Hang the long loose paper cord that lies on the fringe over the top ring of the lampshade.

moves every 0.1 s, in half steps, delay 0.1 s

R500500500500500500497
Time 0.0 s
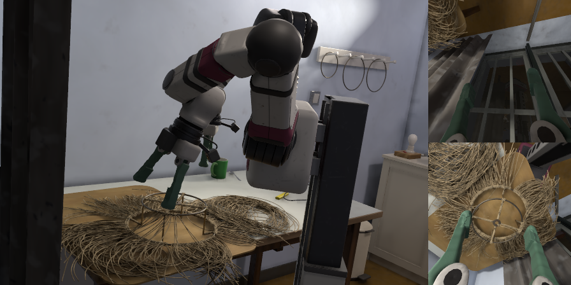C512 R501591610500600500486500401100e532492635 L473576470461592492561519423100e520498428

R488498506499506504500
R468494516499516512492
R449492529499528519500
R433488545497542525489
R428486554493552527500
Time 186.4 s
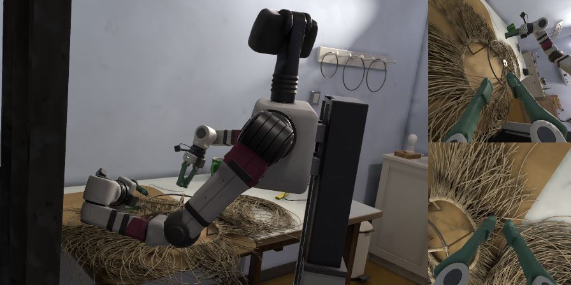C512 R480633670468594485562533571014e551572654 L456612566536536586536410523028e490603495

R486546505497518498500
R486540502498512499500
R492522501
hold
R500500500
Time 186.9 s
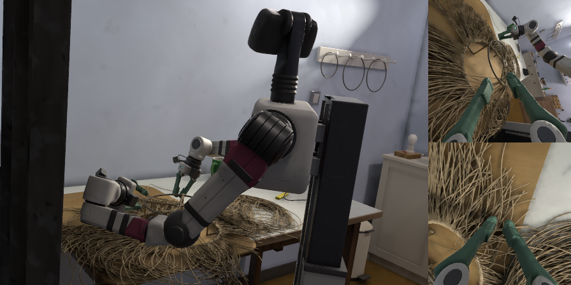C512 R477644673468594486574534558014e545579651 L456613565536536586536410523028e490603495

hold
R498502499
R495510496
R492522497
R492524497
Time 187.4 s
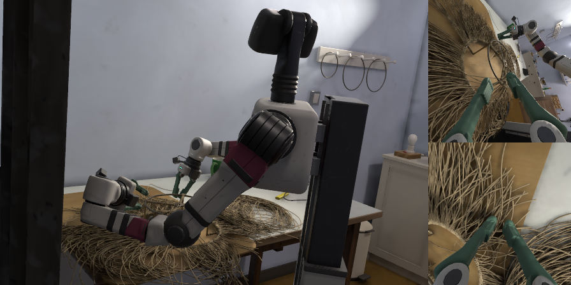C512 R477645673468594487574534558014e544580650 L456612565536536586536410523028e490603495

R494518498
R497510498
hold
hold
R502500501500500500486
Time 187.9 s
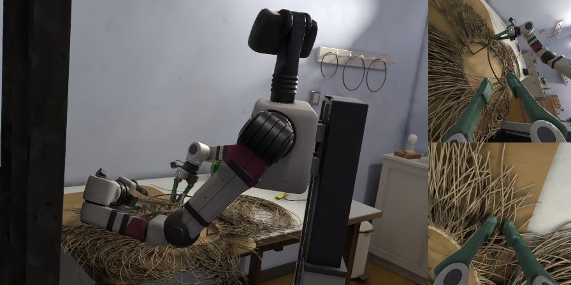C512 R475649672468594487574534558014e542583648 L456612566536536586536410523028e490603495

hold
hold
hold
hold
hold
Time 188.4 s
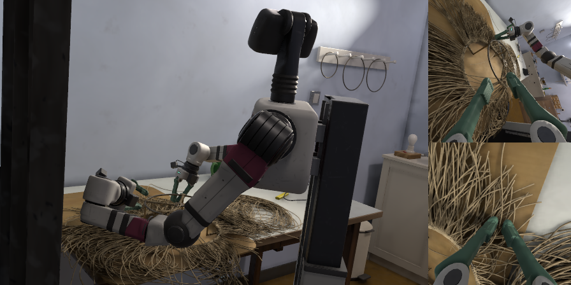C512 R476649672468594487574534558006e542583649 L456612566536536586536410523028e490603495

hold
hold
R500498500
R500488503500502500500
R501476506502502501500
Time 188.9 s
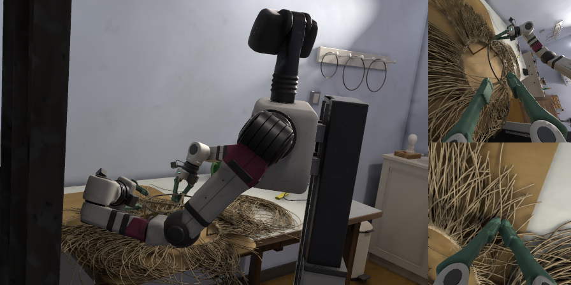C512 R475649672468594487574534558000e542583649 L456612566536536586536410523028e490603495

R502470507
R504468508498500503500
R503466510498500503500
R503468510502500504500
R504482505
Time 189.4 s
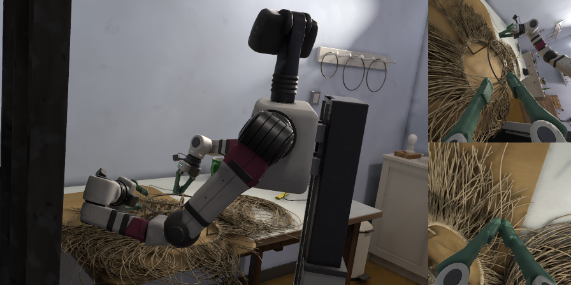C512 R476641675466593487574535557000e544578651 L456612565536536586536410523028e490603495

R502494501
hold
hold
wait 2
R502496501
R503480510499500502500
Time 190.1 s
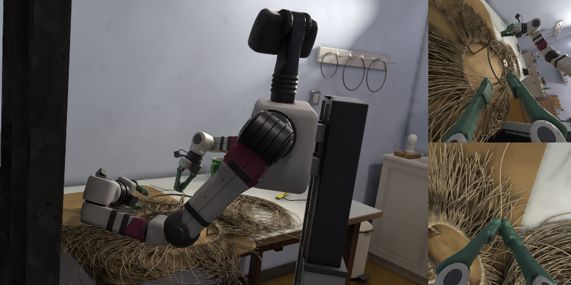C512 R476639675465593488574535558000e546577652 L456612566536536586536410523028e490603495

R505460516495500504500
R510444524494498505500
R512434528494498508500
R513428529494498508500
R513424527494498508500
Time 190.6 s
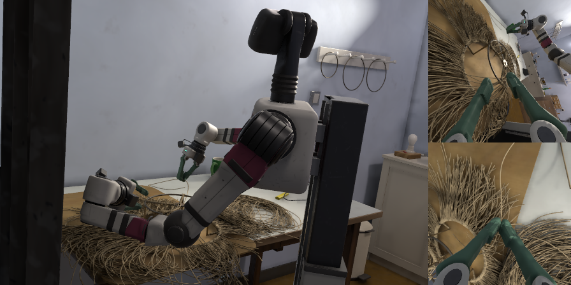C512 R478627680461591484572541557000e548569655 L456612565536536586536410523028e490603495

R511422518490496507500
R513420509486496505500
R514418505485496504500
R516420502483496503500
R516424499483496503500
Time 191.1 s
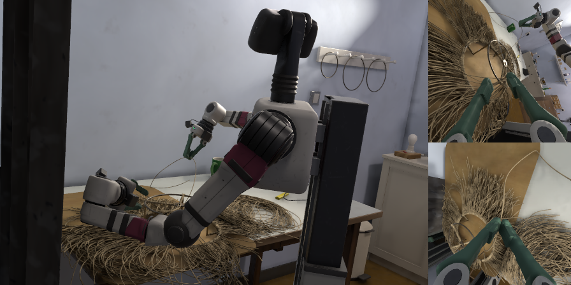C512 R482605685457586474567550554000e549557658 L456612566536536586536410523028e490603495

R515430496483496503500
R517436490483496500500
R519438487484496495500
R521438485484496495500
R521440485484496495500
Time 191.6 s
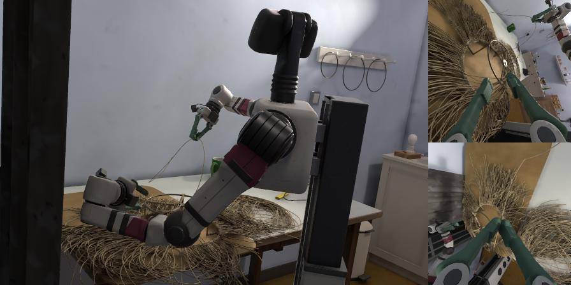C512 R487585684458581459565559548000e546549659 L456612566536536586536410523028e490603495

R518450486485498497500
R514460488488498499500
R509478494
R504494498
R500500497498500499500
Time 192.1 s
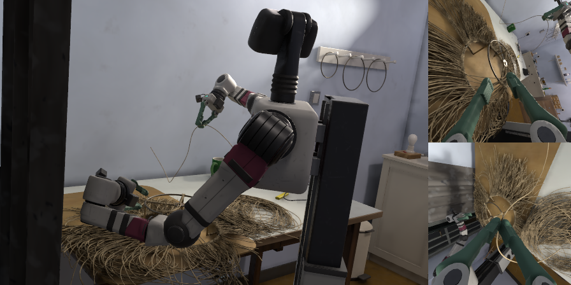C512 R491573681460576449566563542000e544544660 L456612565536536586536410523028e490603495

hold
R500500500
hold
hold
hold
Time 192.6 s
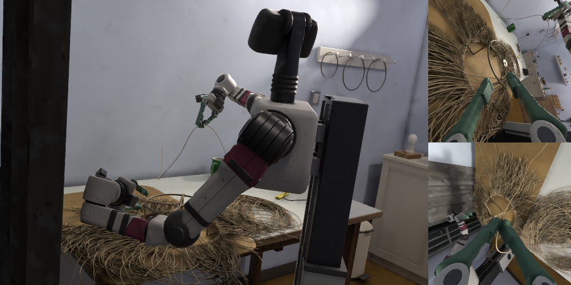C512 R491573681460576449566563542000e543544660 L456612565536536586536410523028e490603495

hold
hold
hold
hold
hold
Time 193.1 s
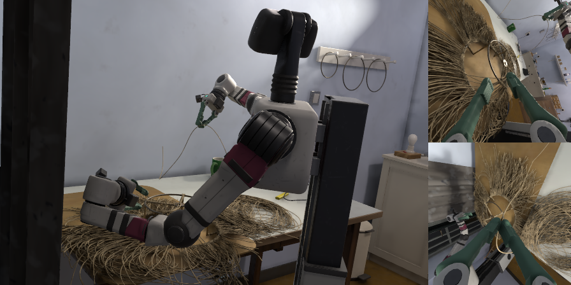C512 R491573681460576449566562542000e543544660 L456612565536536586536410523028e490603495

hold
hold
hold
hold
hold
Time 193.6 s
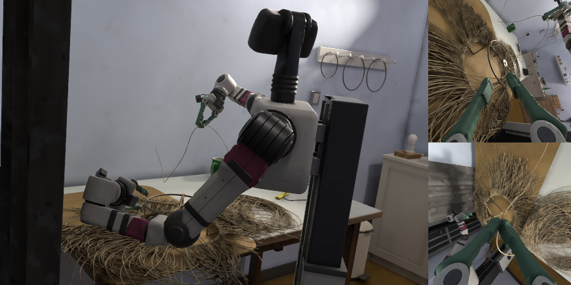C512 R491573681460576449566562542000e543544660 L456612565536536586536410523028e490603495

hold
hold
hold
hold
hold
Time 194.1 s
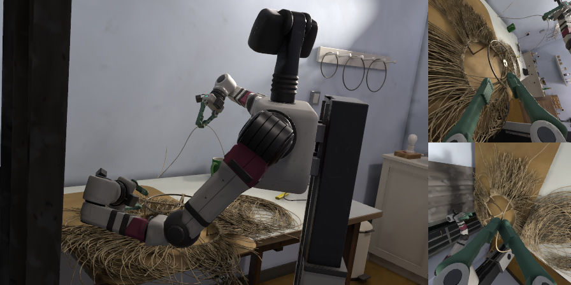C512 R491573681460576449566562542000e543544660 L456612565536536586536410523028e490603495

hold
hold
hold
hold
hold
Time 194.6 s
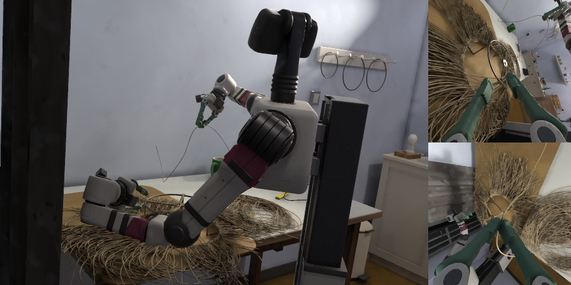C512 R491573681460576449566562542000e543544660 L456612565536536586536410523028e490603495

hold
hold
hold
hold
hold
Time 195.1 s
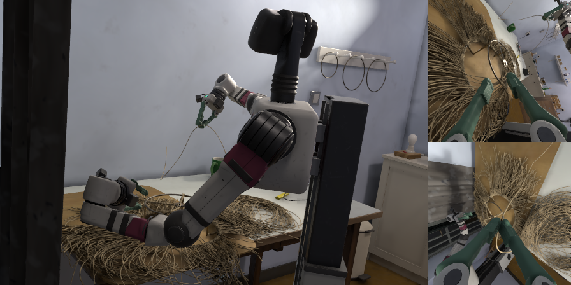C512 R491573681460576449566562542000e543544660 L456612565536536586536410523028e490603495

hold
hold
hold
hold
hold
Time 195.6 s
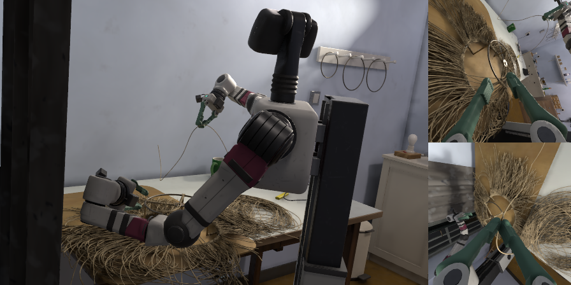C512 R491573681460576449566562542000e543544660 L456612565536536586536410523028e490603495

hold
hold
hold
hold
hold
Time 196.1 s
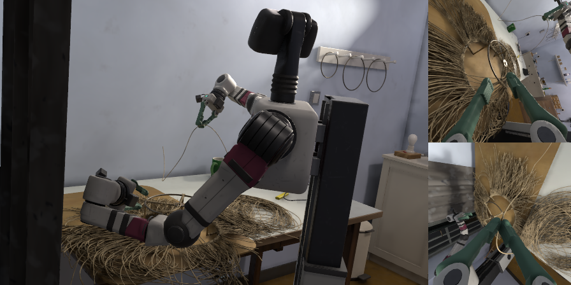C512 R491573681460576449566562542000e543544660 L456612565536536586536410523028e490603495

hold
hold
hold
hold
hold
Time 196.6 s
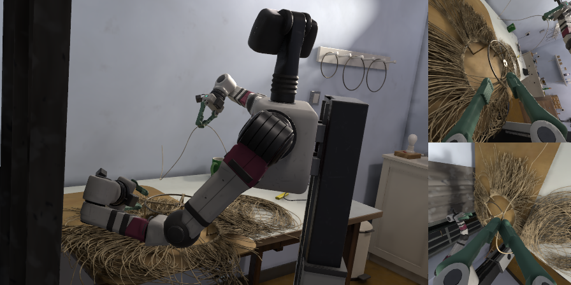C512 R491573681460576449566562542000e543544660 L456612565536536586536410523028e490603495

hold
hold
hold
hold
hold
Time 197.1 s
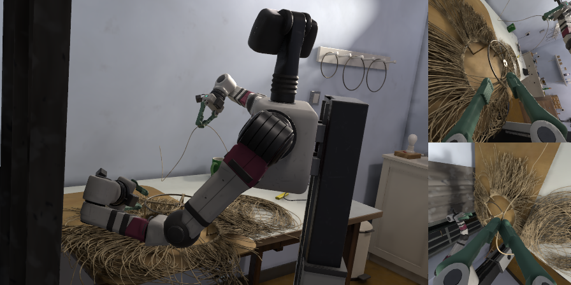C512 R491573681460576449566562542000e543544660 L456612565536536586536410523028e490603495

hold
hold
hold
hold
hold
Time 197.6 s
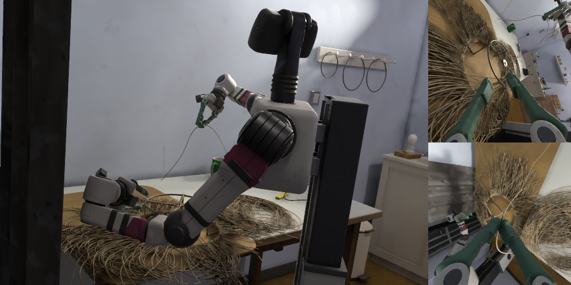C512 R491573681460576449566562542000e543544660 L456612565536536586536410523028e490603495

hold
hold
hold
hold
hold
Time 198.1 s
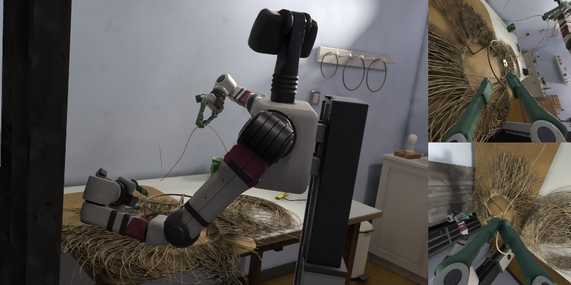C512 R491573681460576449566562542000e543544660 L456612565536536586536410523028e490603495

hold
hold
hold
hold
hold
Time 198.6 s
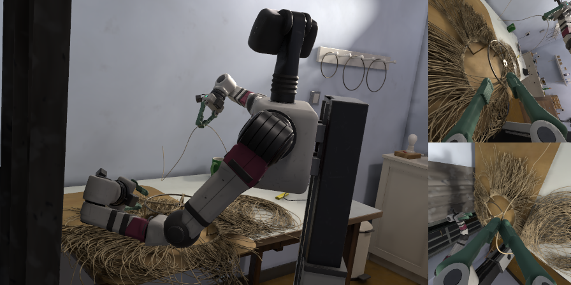C512 R491573681460576449566562542000e543544660 L456612565536536586536410523028e490603495

hold
hold
hold
hold
hold
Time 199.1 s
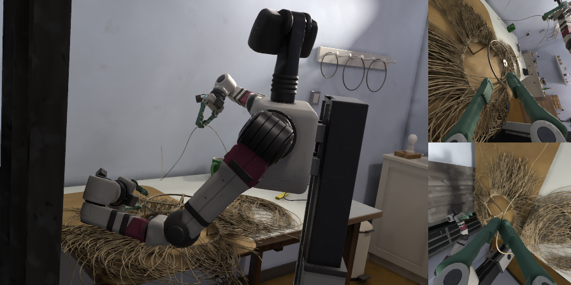C512 R491573681460576449566562542000e543544660 L456612565536536586536410523028e490603495

hold
hold
R490486497501504498500
R478470496502512497500
R470462493504516495500
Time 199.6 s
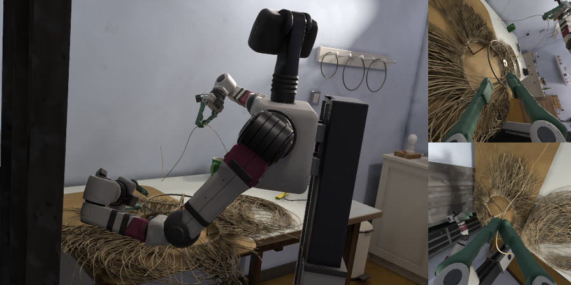C512 R490572681460577449567562541000e543544660 L456612566536536586536410523028e490603495

R469458492502518494500
R467460491502520494500
R467464491502520494500
R468474486500520493500
R470482483500520493500
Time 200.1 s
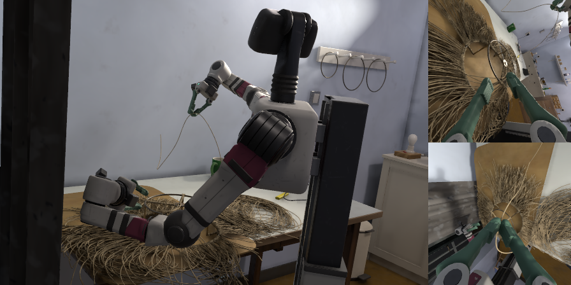C512 R482561679457580459577557530000e542538659 L456612565536536586536410523028e490603495

R470490480502520494500
R472494477502520494500
R473496476500520493500
R473496476500520493500
R472498477502520494500
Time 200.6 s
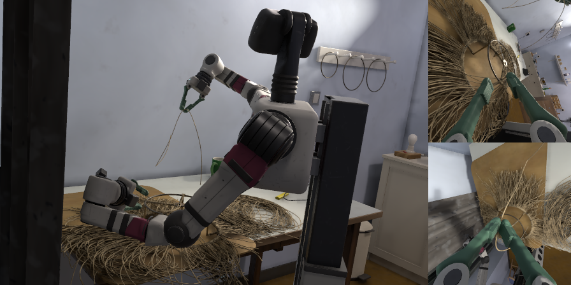C512 R474559673456584468585550515000e542536659 L456612565536536586536410523028e490603495

R472500477502518494500
R473498476500518493500
R473498476500520493500
R473500476500520493500
R473498476500520493500
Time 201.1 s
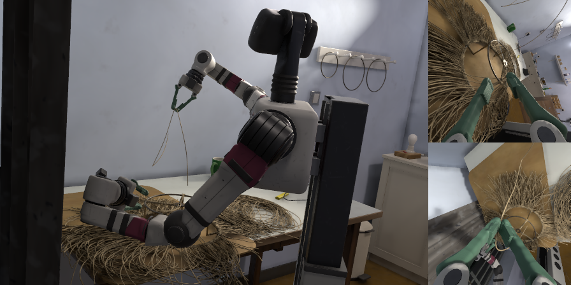C512 R466558666457588478590544499000e538538659 L456612566536536586536410523028e490603495

R475498477502518494500
R478498479502516494500
R487498488
hold
R502500501500500500500
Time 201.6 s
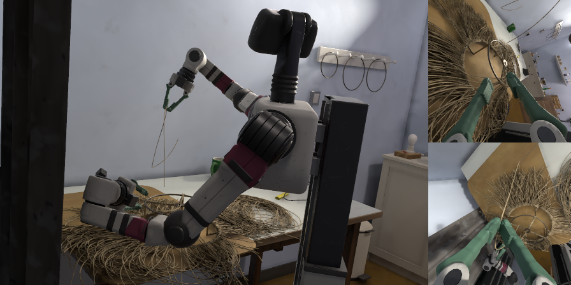C512 R460558660460590485591538486000e530541658 L455613565536536586536410523028e490603495

hold
hold
hold
hold
hold
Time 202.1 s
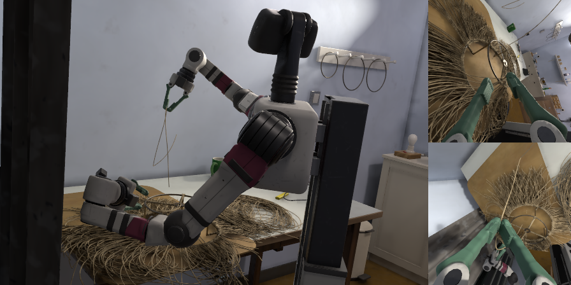C512 R460558661460590485591538486000e530541658 L456612566536536586536410523028e490603495

hold
hold
hold
hold
hold
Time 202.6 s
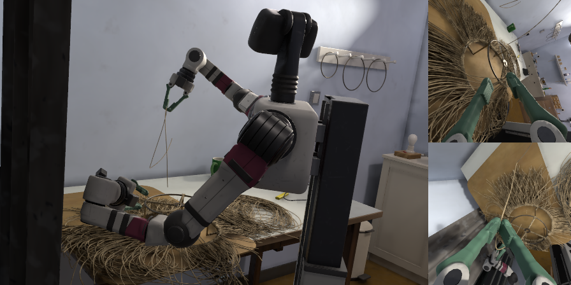C512 R460558661460590485591538486000e530541659 L456612566536536586536410523028e490603495

hold
hold
hold
hold
hold
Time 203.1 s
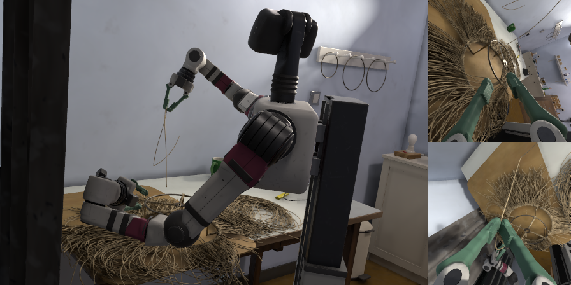C512 R460558661460590485591538486000e530541659 L456612566536536586536410523028e490603495

hold
hold
hold
hold
hold
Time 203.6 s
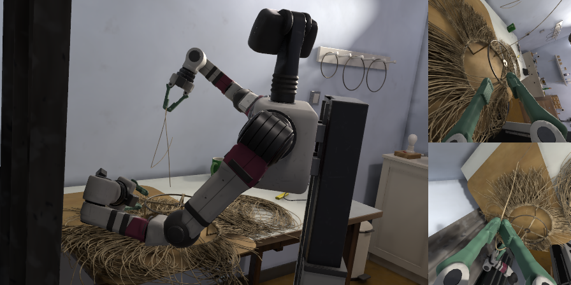C512 R460558661460590485591538486000e530541659 L456612566536536586536410523028e490603495

hold
hold
hold
hold
hold
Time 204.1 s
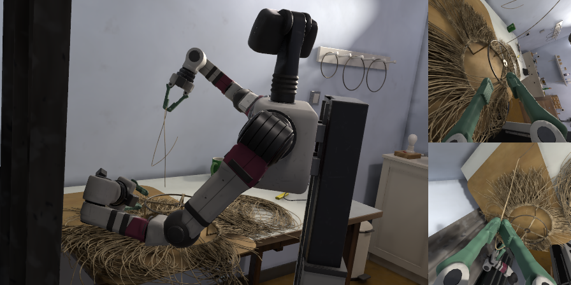C512 R460558661460590485591538486000e530541659 L456612566536536586536410523028e490603495

hold
hold
hold
hold
hold
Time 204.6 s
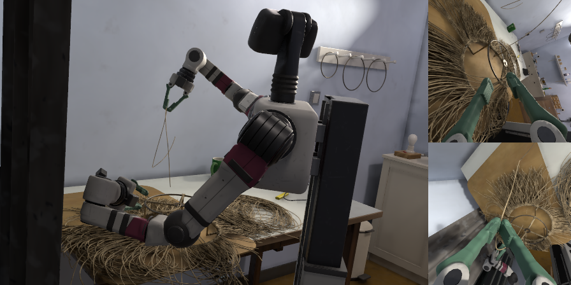C512 R460558661460590485591538486000e530541659 L456612566536536586536410523028e490603495

hold
hold
hold
hold
hold
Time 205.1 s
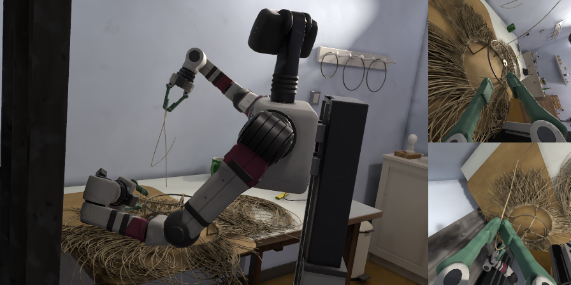C512 R460558661460590485591538486000e530541659 L456612566536536586536410523028e490603495

hold
hold
hold
hold
hold
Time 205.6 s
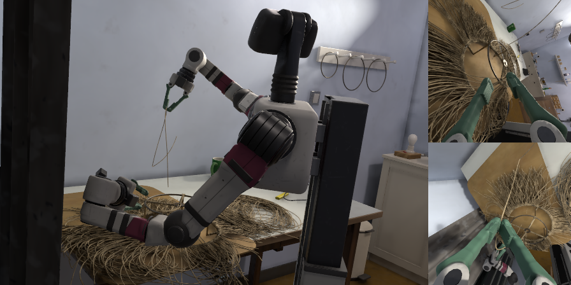C512 R460558661460590485591538486000e530541659 L456612566536536586536410523028e490603495

hold
hold
hold
hold
hold
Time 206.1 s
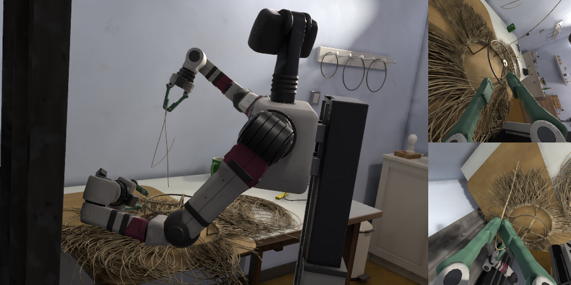C512 R460558661460590485591538486000e530541659 L456612566536536586536410523028e490603495

hold
hold
hold
hold
hold
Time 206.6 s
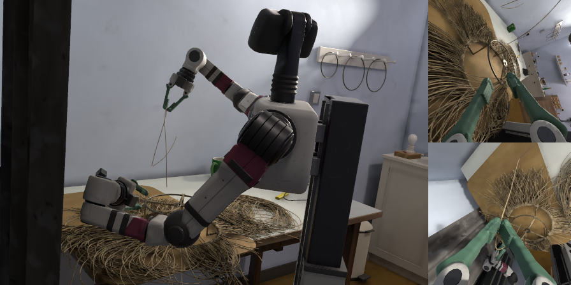C512 R460558661460590485591538486000e530541659 L456612566536536586536410523028e490603495

hold
hold
hold
hold
hold
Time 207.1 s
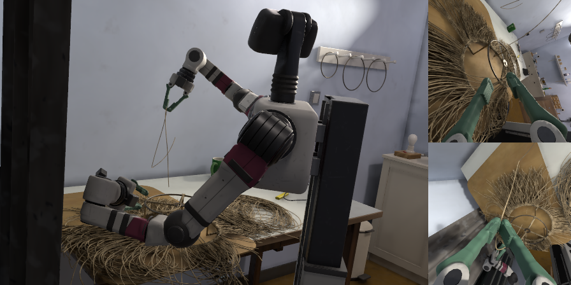C512 R460558661460590485591538486000e530541659 L456612566536536586536410523028e490603495

hold
hold
hold
hold
hold
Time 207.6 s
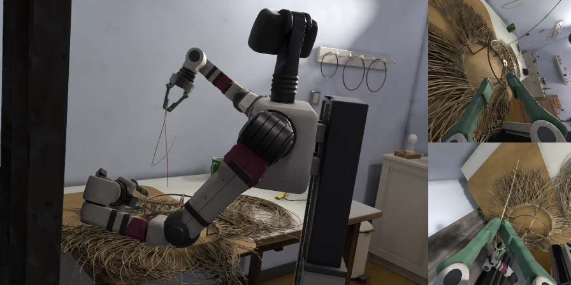C512 R460558661460590485591538486000e530541659 L456612566536536586536410523028e490603495

hold
hold
hold
R502518501
R503538502502502501500
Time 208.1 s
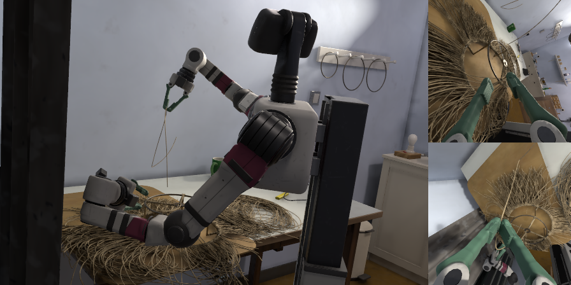C512 R460559661460590485591538486000e530541659 L456612565536536586536410523028e490603495

R503548502
R502552501502500501500
R500554503503500502500
R501554506
R502550511504502501500
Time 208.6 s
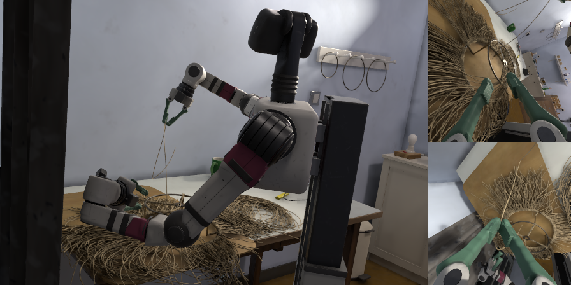C512 R460573662458590488591540486000e537545659 L456612565536536586536410523028e490603495

R501546518507502500500
R502540528509500501500
R501536533509500501500
R501534536509502501500
R503532537510502503500
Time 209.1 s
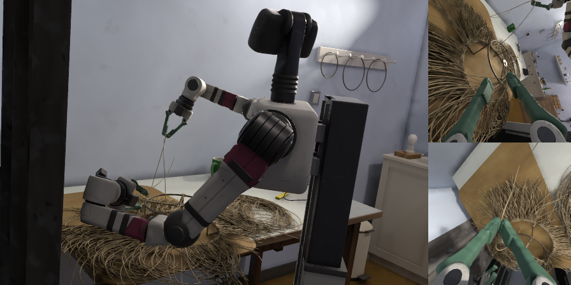C512 R461585668457590494590542488000e540549659 L456612565536536586536410523028e490603495

R503532537510502503500
R503532537510502503500
R501532536510502503500
R501532536512502501500
R501534533509500501500
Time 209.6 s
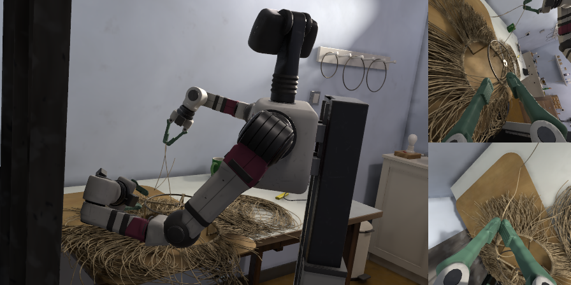C512 R461594679455589503589545490000e542553659 L456612565536536586536410523028e490603495

R501538526509500501500
R504542515507502500500
R502542504504502501500
R501542498504500501500
R502542494
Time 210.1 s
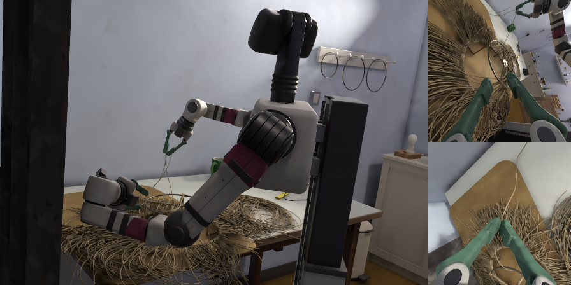C512 R462605683455589509589546493000e542559658 L456612566536536586536410523028e490603495

R502542494503500500500
R502542494
R503540492503500500500
R502532494
R501518496
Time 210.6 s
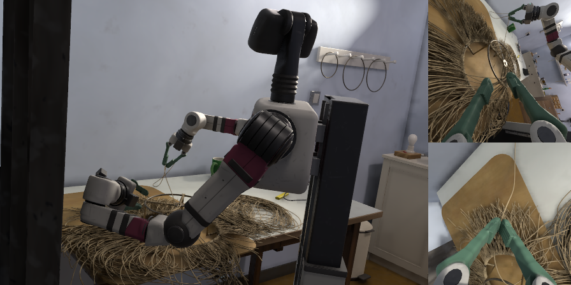C512 R462617682455589511589546494000e543566656 L456612566536536586536410523028e490603495

hold
hold
hold
hold
hold
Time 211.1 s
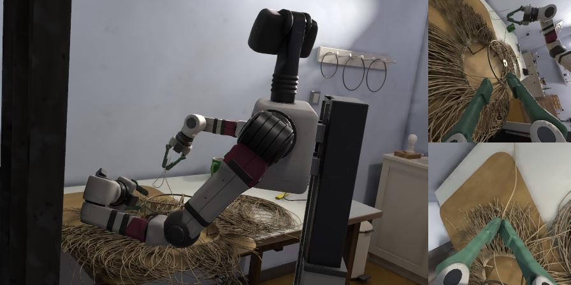C512 R462618682455589511589546494000e543568656 L456612565536536586536410523028e490603495

hold
hold
hold
hold
hold
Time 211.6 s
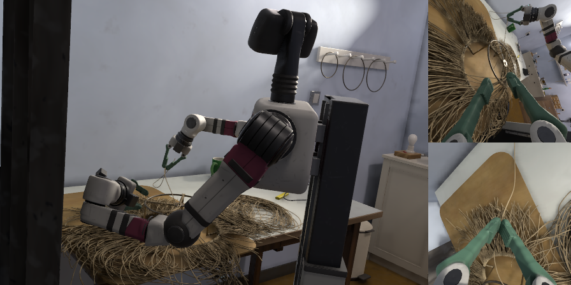C512 R462618682455589511589546494000e543568656 L456612565536536586536410523028e490603495

R501512488496500499500
R500524476491500499500
R501530471488498499500
R502530470488498499500
R505532469488498496500
